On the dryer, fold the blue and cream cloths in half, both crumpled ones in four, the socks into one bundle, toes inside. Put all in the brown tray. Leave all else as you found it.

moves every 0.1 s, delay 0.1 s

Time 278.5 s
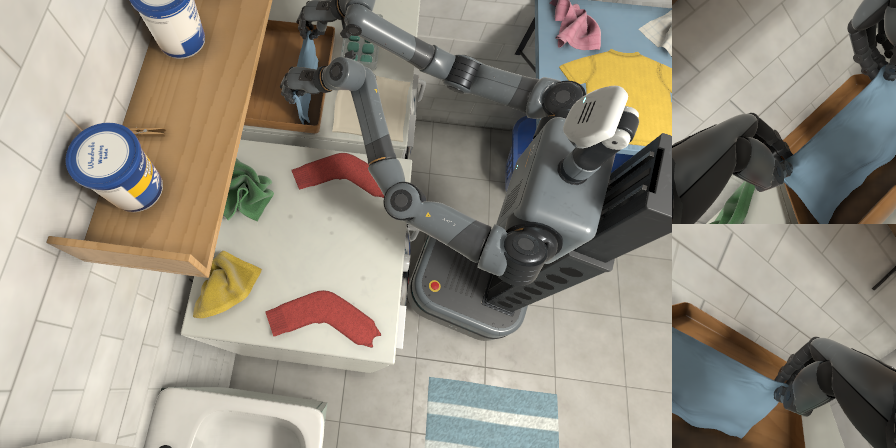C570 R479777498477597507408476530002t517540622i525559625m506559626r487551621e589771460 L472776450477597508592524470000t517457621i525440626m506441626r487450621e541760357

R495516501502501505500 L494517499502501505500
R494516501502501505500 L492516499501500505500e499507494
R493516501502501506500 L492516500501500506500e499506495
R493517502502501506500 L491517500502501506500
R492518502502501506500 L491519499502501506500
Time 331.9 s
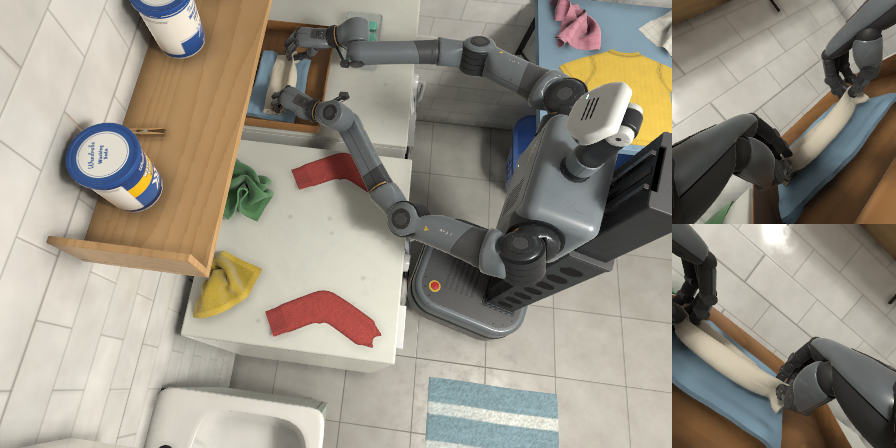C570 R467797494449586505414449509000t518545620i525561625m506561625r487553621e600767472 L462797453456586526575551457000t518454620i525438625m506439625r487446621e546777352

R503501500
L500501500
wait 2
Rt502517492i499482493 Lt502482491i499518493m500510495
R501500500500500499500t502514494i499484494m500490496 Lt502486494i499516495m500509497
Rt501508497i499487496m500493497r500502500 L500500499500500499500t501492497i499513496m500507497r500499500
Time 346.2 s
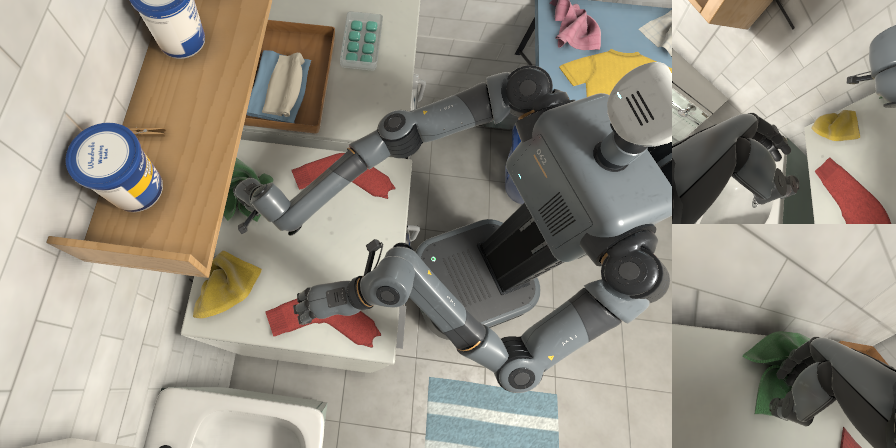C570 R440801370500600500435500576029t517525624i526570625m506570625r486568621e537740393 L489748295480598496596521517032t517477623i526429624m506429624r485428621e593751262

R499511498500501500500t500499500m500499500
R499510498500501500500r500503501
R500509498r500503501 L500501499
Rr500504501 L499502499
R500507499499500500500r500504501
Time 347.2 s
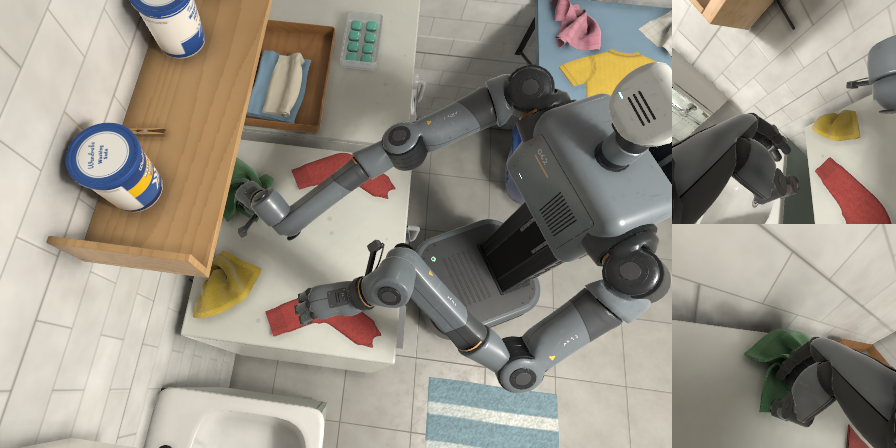C570 R440803370500600501436499577028t517525623i526569625m506569625r485569621e539739384 L490748294479598496596521517032t517477623i526429624m506429624r485428621e593751262

Rt500502500i500497500m500497500r500499501
R499506500t501509498i500495499m500497499r500495500
R499504500t502519495i499490497m500495498r500495500
Rt503527490i499485495m500492497r500495500
Rt503523491i499487496m500492498
Rt498487505i500506503m500501502r500501500
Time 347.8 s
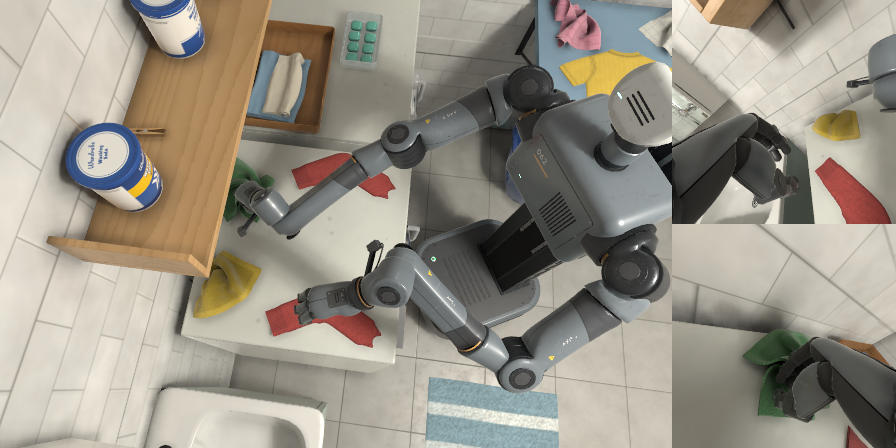C570 R439803370500600501436499577003t518542619i525559622m506564623r486564620e539739386 L489748295479598496596521517032t517477623i526429624m506429624r485428621e593751262

Rt499487506i500506503m500504502r500498501
Rt500498502i500499500m500500501r500496501
R500504500t500497502i500498501m500497501r500496501
Rt500503500i500498500m500499500r500496500
Rt499495502i500502501m500500501r500499500
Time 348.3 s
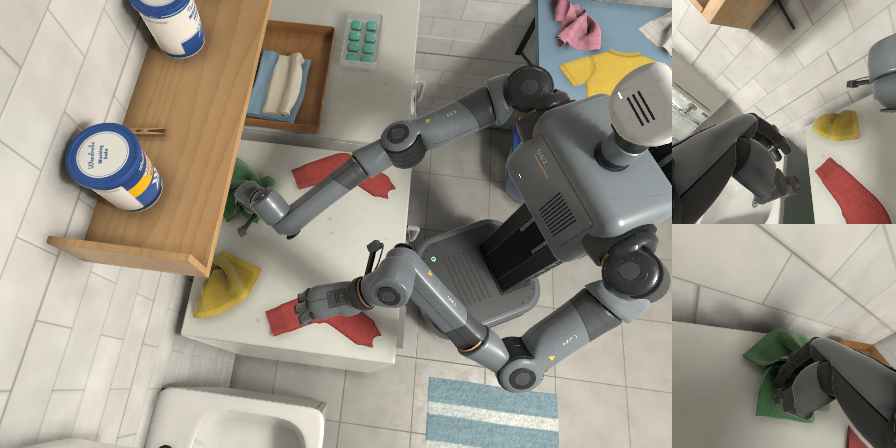C570 R439803370500600501436499576005t518539622i525559624m506561624r486561621e539739386 L490748295479598496596521517032t517477623i526429624m506429624r485428621e593751262

Ri500500501m500499500
Rt499499501i500498501r500498500
Rt500503499i500498499m500499500r500495500
R500505500t501511497i500494498m500498500 L499501501
Rt500504500i499494500m500496501
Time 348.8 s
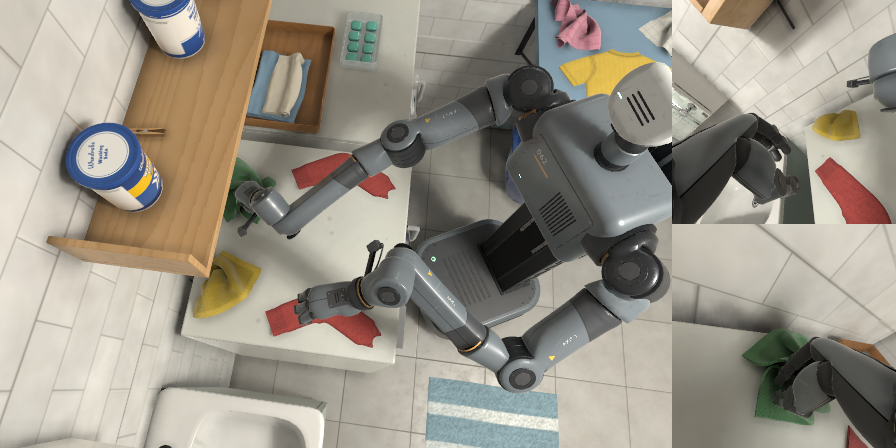C570 R439803370500600501436499577005t517537623i524558624m506559624r487557621e539739386 L489748295479598496596521517032t517477623i526429624m506429624r485428621e593751262

Ri500497501r500495500
Rt500500501i500496500m500496500
Rt500503500i499494499m500495500r500496500
Rt500504500m500495500r500496500
R500505498t500504500i500495499m500496500r500496500 L500502499
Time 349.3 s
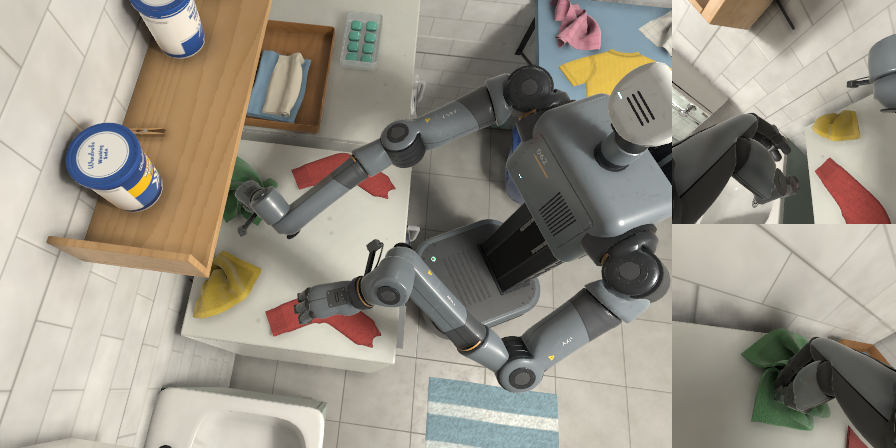C570 R439803370500600501436500577000t517541624i524552625m506552624r487551620e539739386 L489748295479598496596521517032t517477623i526429624m506429624r485428621e593751262

Rt500506500m500496500
Rt501510497i499494498m500498499
Rt503522491i499486495m500494497
Rt505532484i498480491m500491495
Rt505532483i498479490m500490495r500500501
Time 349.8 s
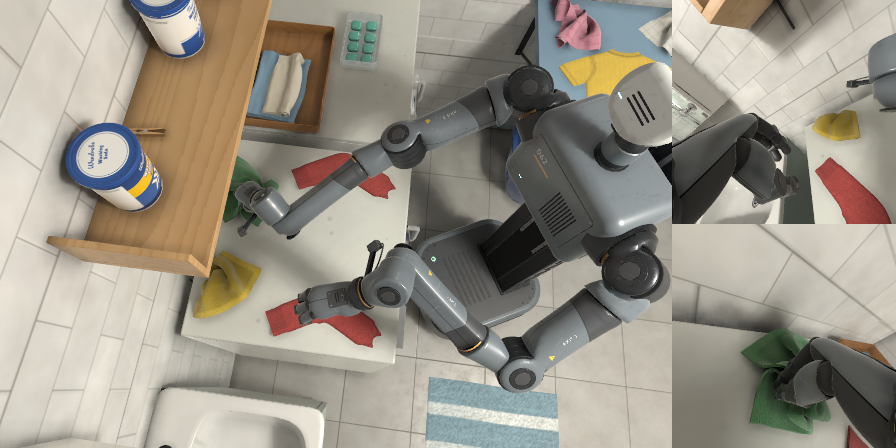C570 R439803370500600500436500577000t516543624i524551625m506550625r487548620e539739386 L490748295479598496596521517032t517477623i526429624m506429624r485428621e593751262

Rt505531484
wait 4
L499501500
hold
hold
R500505500
hold
L499502501
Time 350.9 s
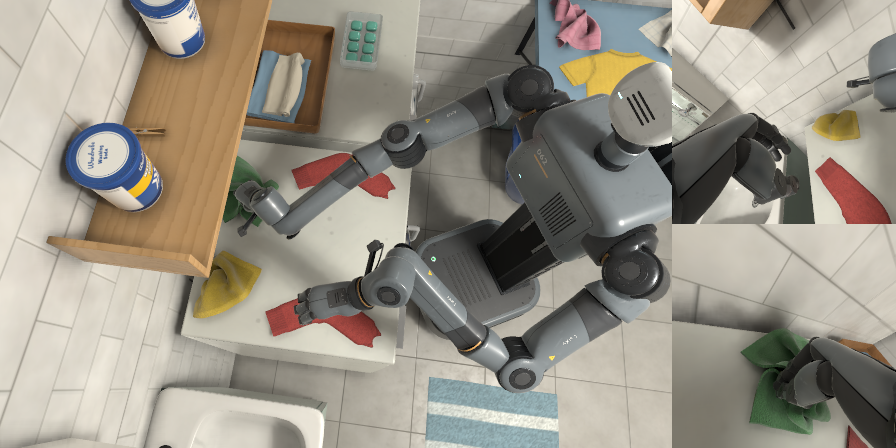C570 R439803370500600500436500576000t515545623i524551625m506550625r487547621e539739386 L490748295479598496596521517032t517477623i526429624m506429624r485428621e593751262

hold
hold
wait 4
R500497500t505528486i498481491m500491495
R500490500t504517493i499488495m500495497r500502500
R500488501t502498499i500502499m500506500r499507500
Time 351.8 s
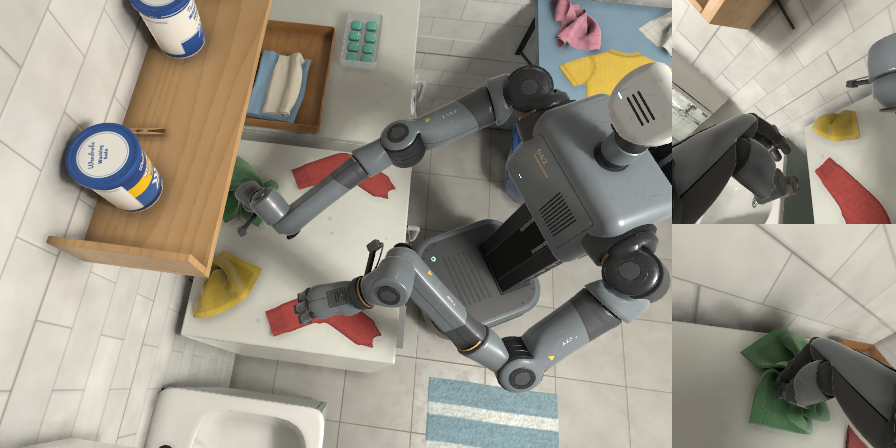C570 R439802370500600500436500576000t515545623i524551625m506550625r487547621e538739387 L489748295479598496596521517032t517477623i526429624m506429624r485428621e593751262

R500490501t501497500i500501500m500502500r500505500
R500495499501501499500t501492500i501505499m500507500r499508500
R501501497503501498500t501496500i500502499m500502500r500503500e501492482
R504507492504500497500t501492500i501508500m500507500r499507500e502488479 L500501499
R503505495503500498500t500493500i501508500m500507500r499507500e500487480
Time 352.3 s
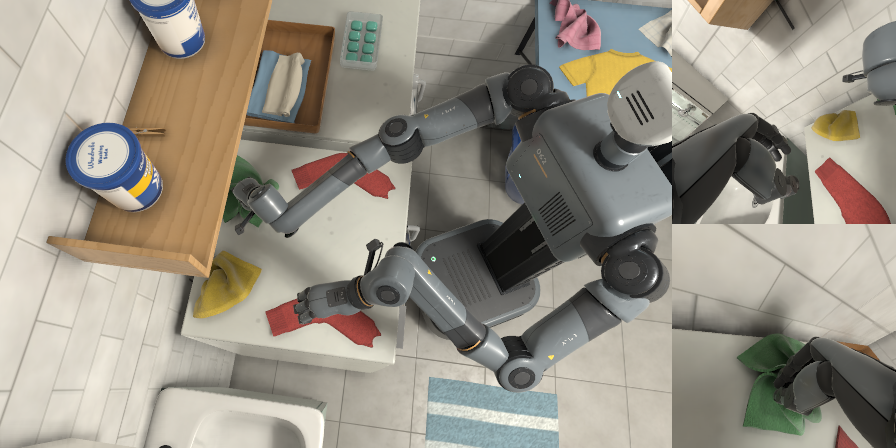C570 R440799370502600502436499577000t517538623i524555624m506556624r487556621e538738387 L489748295479598496596521517032t517477623i526429624m506429624r485428621e593751262

R498496500502502500500t500496500i500505500m500505500r500504500e500485486
R497494501t500495500i500505500m500505500r500505500e498485495
R498496501e497488500
Re498493501
R500502501
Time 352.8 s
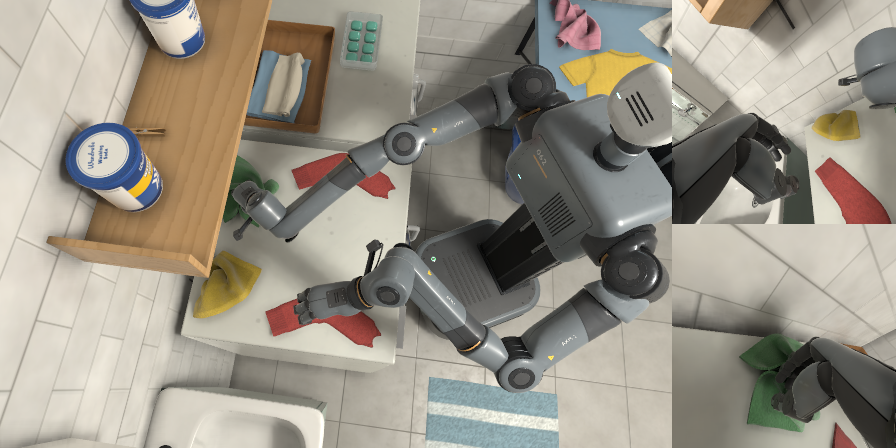C570 R440798369503600506437497578017t517530623i525564624m506563624r486563621e537731382 L489748295480598496596521517032t517477623i526429624m506429624r485428621e593751262

R500502501
hold
hold
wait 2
R500500499e510510483 L500500499
Re513517476 Le498503500
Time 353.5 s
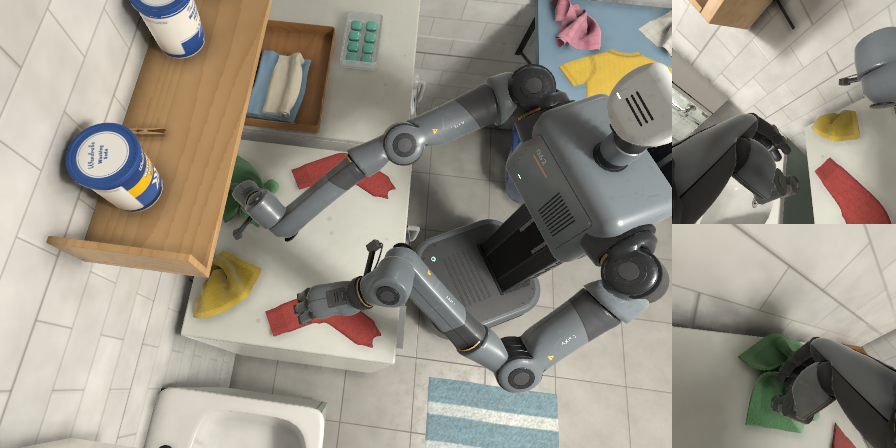C570 R440798369503600506438498578019t517529623i525565625m506564624r486564621e537730382 L489748295480598496596521517032t517477623i526429624m506429624r485428621e593751262

Re511518480 Le496506500
R500501500501500501500e507516485 Le495507500
Re506515487 Le494507500
Re504513491 Le495507500
R500501500e503510494 L501501501e495506500
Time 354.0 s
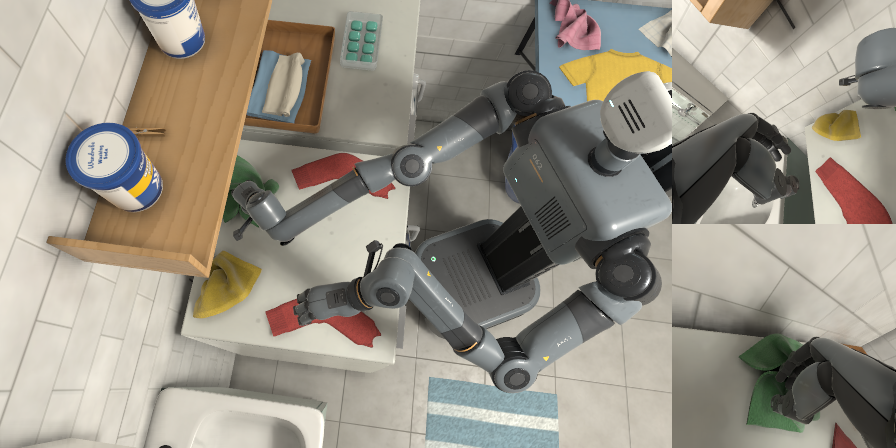C570 R440798369503600506438497578019t517529623i525565625m506564624r486564621e542739372 L489748294480598496596521517032t517477623i526429624m506429624r485428621e591754262

R500501500e501503495 Le497504501
R500501501e498496496 L500501500
Re499493497
L500501501
hold
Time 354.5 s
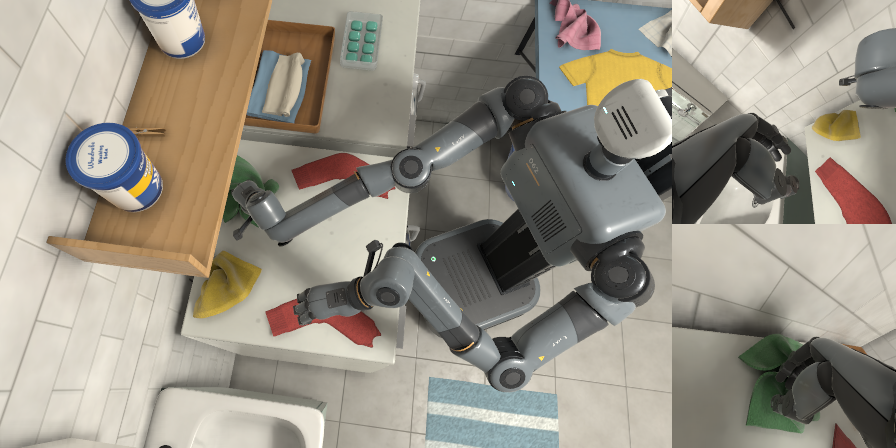C570 R439798369502600506438497578019t517529623i525565625m506564624r486564621e543740369 L489748295480598496596521517032t517477623i526429624m506429624r485428621e589756262

hold
Re497491501
hold
hold
hold
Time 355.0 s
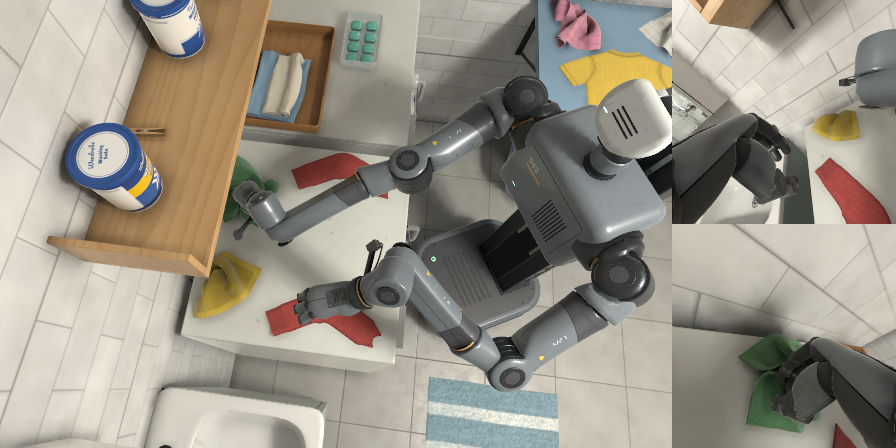C570 R439798369502600506437497578019t517529623i525565625m506564624r486564621e542738369 L489748295480598496596521517032t517477623i526429624m506429624r485428621e589756262

R501501500
hold
hold
R500502500e495497505
R500502500500500499500e496497507
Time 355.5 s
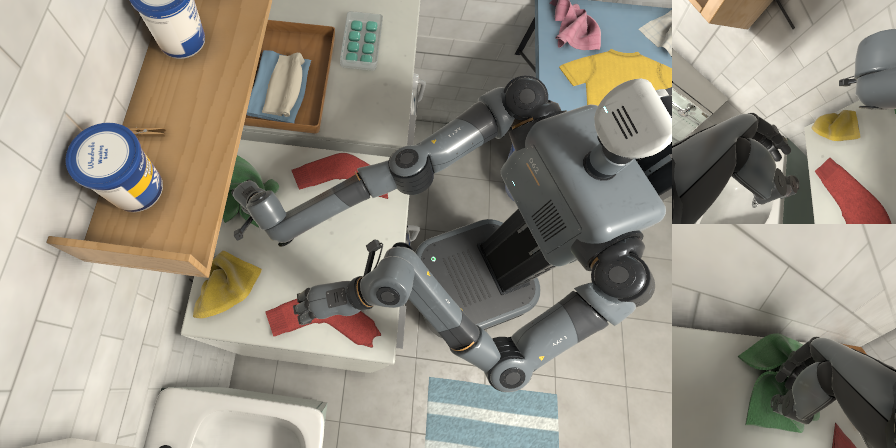C570 R440798369502600506437497578019t517529623i525565625m506564624r486564621e542738368 L489748295480598496596521517032t517477623i526429624m506429624r485428621e589756262

Re497499506
hold
Re498498504
Rt500499500i500501500m500501500r500501500
R500503498t500495500i500504500m500505500r500505500e498505507
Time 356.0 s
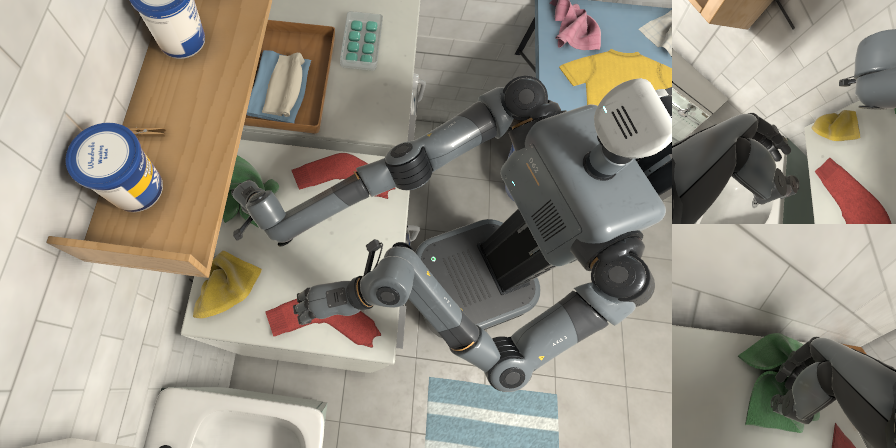C570 R439798369503600506437497578019t517529623i525565625m506564624r486564621e541737371 L489748295480598496596521517032t517477623i526429624m506429624r485428621e589756262

R500503497501499501500e499504503
R500503496502498502500e502491494
R501503494502498502500e501488496
R500500494503497502500i500501500e498495503
R501504495e502540520 L501501499
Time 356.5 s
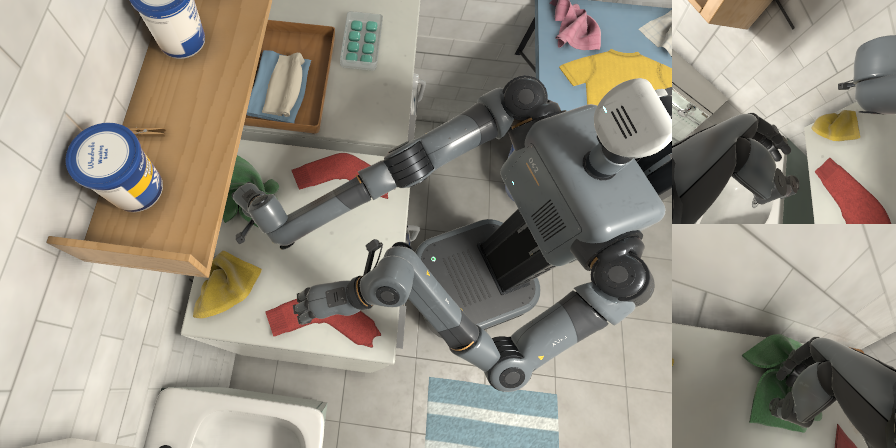C570 R439798367500600508436494577028t517525623i525568625m506569625r485569621e540736371 L489748295480598496596521517032t517477623i526429624m506429624r485428621e589756262

R501505495501498502500e505544516 L500501500
R504510484503494501500e501492491 L499501502
R503508487e501469483
R506506487500497499500e502515507 L501501498
R506506492499499499500
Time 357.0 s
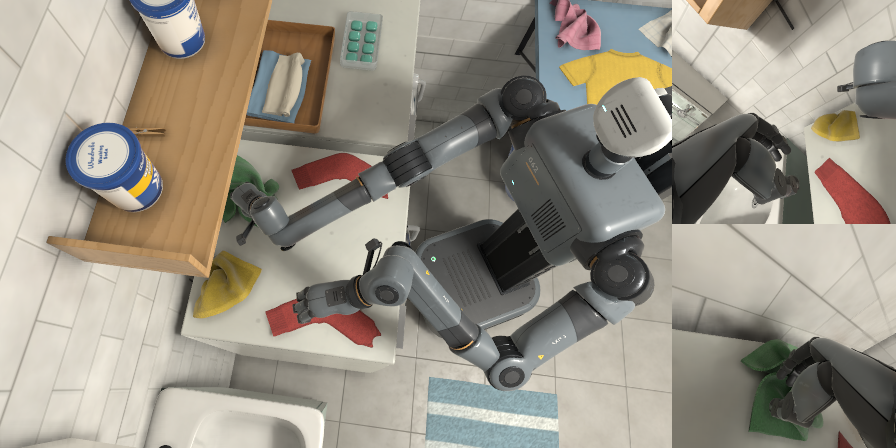C570 R438798367496599511434489575028t517524623i526569625m506569625r485569621e541738372 L489749295480598496596521517032t517477623i526429624m506429624r485428621e589756262

hold
hold
hold
R498497498502499500500e497457481 L501501499
R498497499e497457482
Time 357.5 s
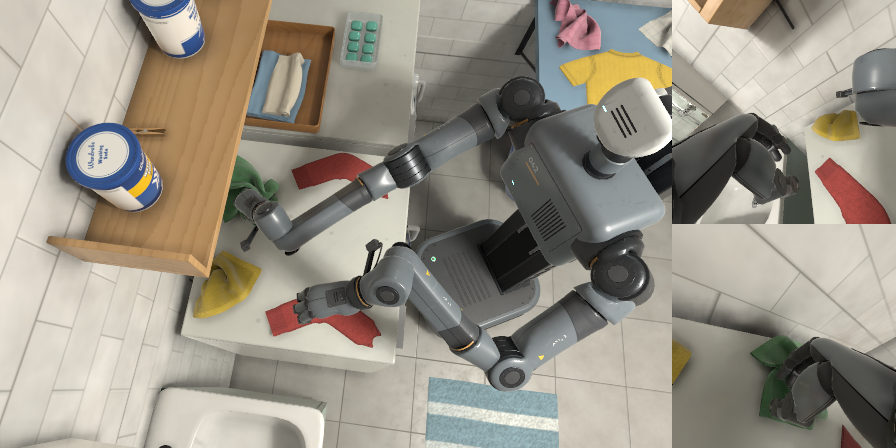C570 R440800364497599510433491574028t517524623i526569625m506569625r485569621e542747376 L489749295480598496596521517032t517477623i526429624m506429624r485428621e589756262

R507507491499497497500e499491493
Re502509501
R498499505501501501500e498495500 L500501500
Re497488498
hold
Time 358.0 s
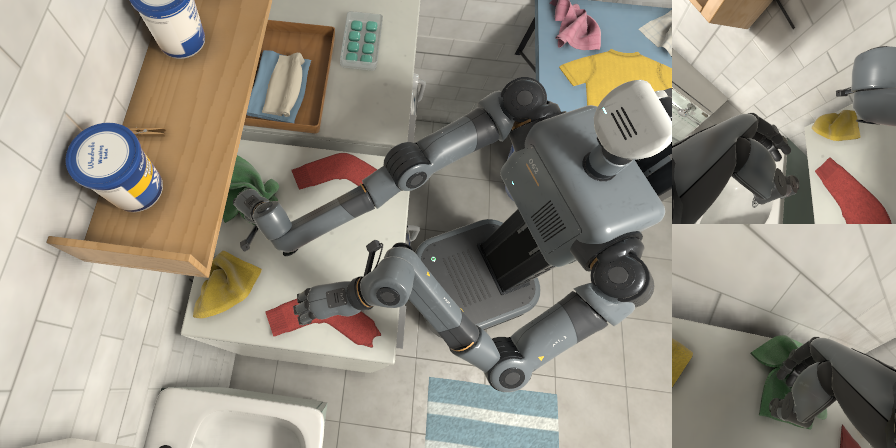C570 R439799364497599510433490574028t517524623i526569625m506569625r485569621e541740372 L489748295480598496596521517032t517477623i526429624m506429624r485428621e589756262

L501501500
hold
hold
hold
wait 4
R499500502
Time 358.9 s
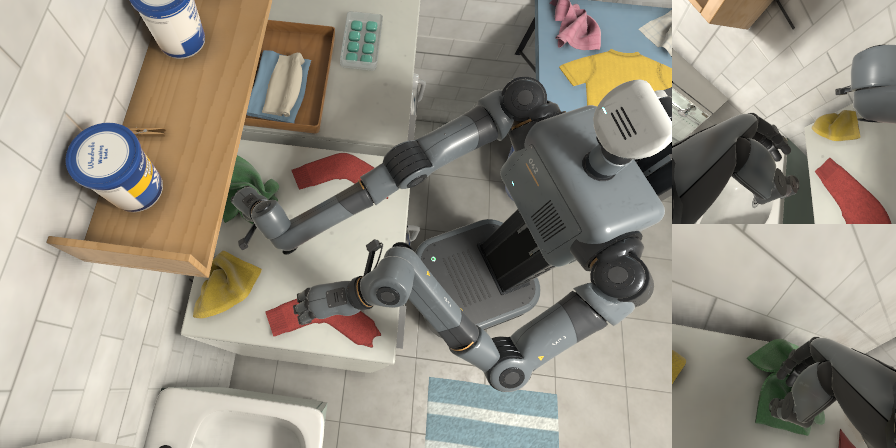C570 R438798366496599511434489574028t517524623i526569625m506569625r485569621e540739372 L489748295480598496596521517032t517477623i526429624m506429624r485428621e589756262

R497496505499502501500
R495492509499503502500e498502503
R492487511499504503500e500504504
R492486511499504504500
R492484509498503504500
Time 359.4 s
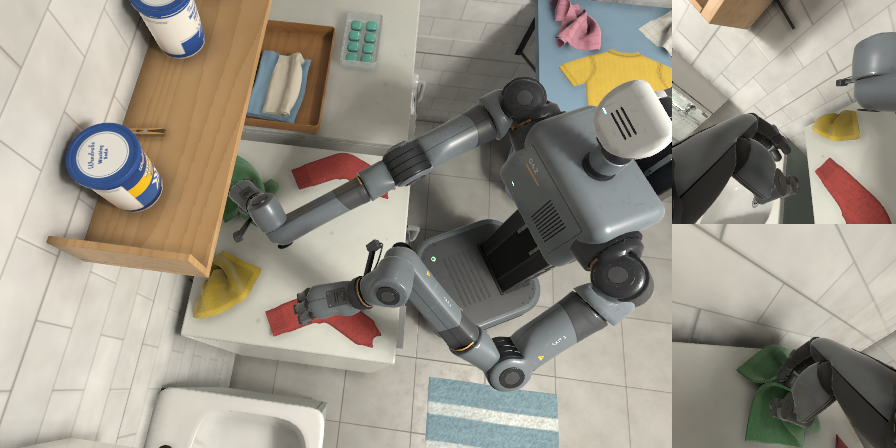C570 R436793369493599510438488577028t517524623i526569625m506569625r485569621e540739373 L489748295480598496596521517032t517477623i526429624m506429624r485428621e589756262

R493485505498502503500e497503509
R496489501499501502500e497503510
R500495496499499501500e498509511
R504502492500498499500e498510512
R507508491501497497500e498508513
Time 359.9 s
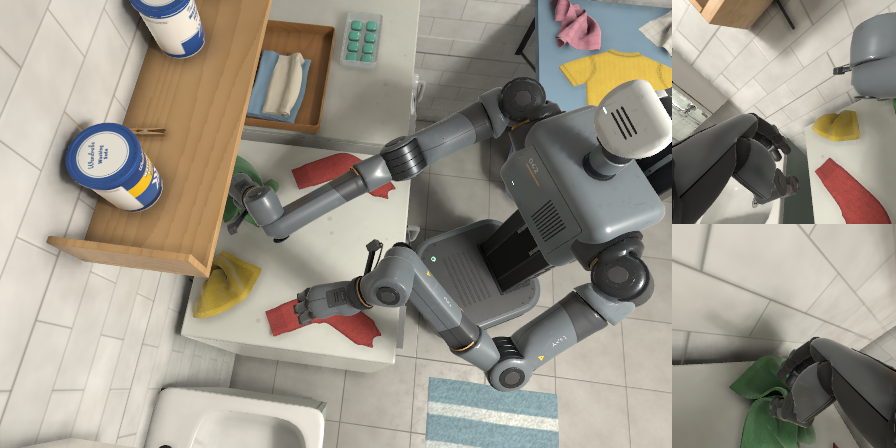C570 R434788369489599507439488579028t517524623i526569625m506569625r485569621e539743379 L489748295480598496596521517032t517477623i526429624m506429624r485428621e589756262

R510513491501496495500e498507512
R511516491501496495500e499507510
R511515493501497495500e499506508
R509512495501498496500e499503506
R504507498
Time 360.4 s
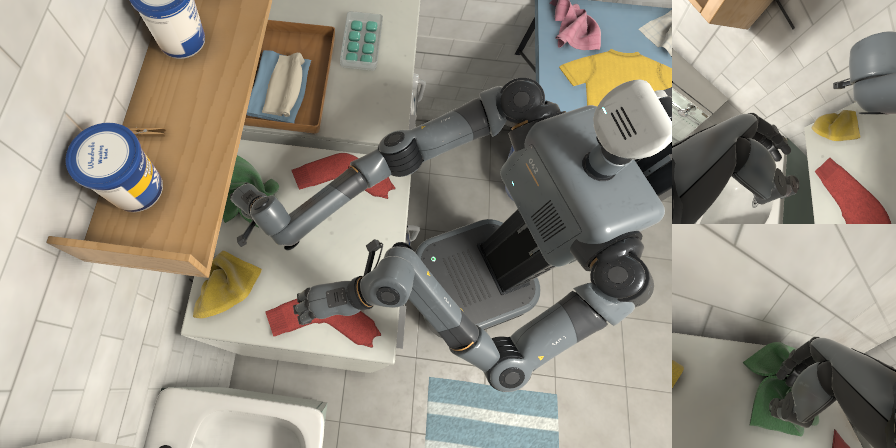C570 R439795365497599510434491574028t517524623i526569625m506569625r485569621e538748385 L489748295480598496596521517032t517477623i526429624m506429624r485428621e589757262

R501503500
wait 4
R500501500
hold
hold
R500505500
R500508500499500499500
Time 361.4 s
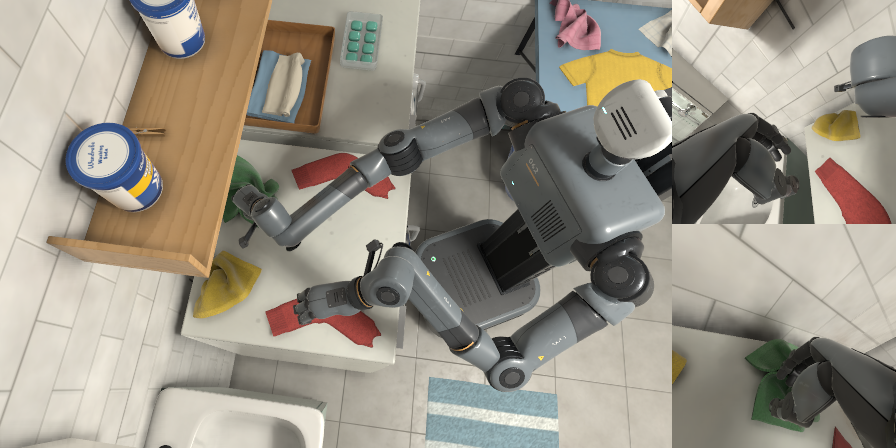C570 R440796365498599510433491574028t517524623i526569625m506569625r485569621e538748385 L489748295480598496596521517032t517477623i526429624m506429624r485428621e589756262

R500509500
R500509500499500500500
R500510501499500500500
R500510501499500500500
R500509500499500500500
